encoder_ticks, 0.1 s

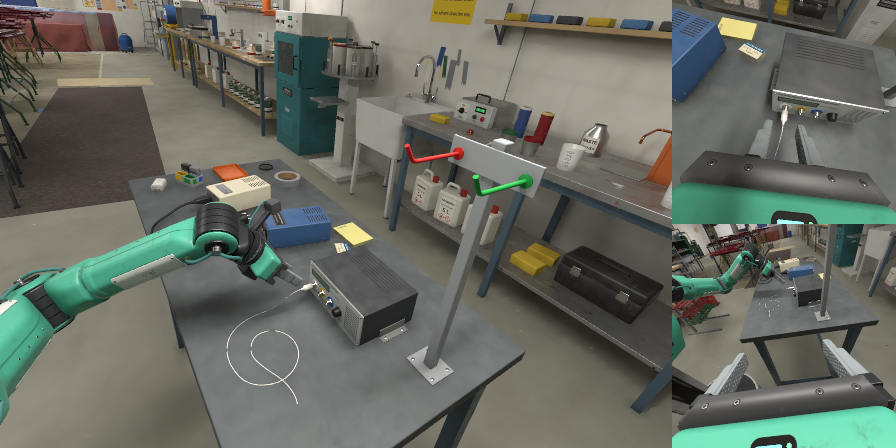R joints 61 27 -28 92 -71 89 -41, 607 -85 212, -12 90 -42, 99 14 1, 110. L joints 0 68 21 121 -121 80 27, 540 525 92, 67 9 -73, 12 -99 -1, 34. Torso joints 516. Camera 327 -26 574, 42 75 -51, 89 -45 8
2741,2353,1734,3091,1235,3057,1583,110,2050,2824,2283,3424,669,2964,2359,34,516

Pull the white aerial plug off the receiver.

2741,2353,1735,3092,1235,3056,1584,110,2057,2827,2264,3417,664,2953,2362,31,516
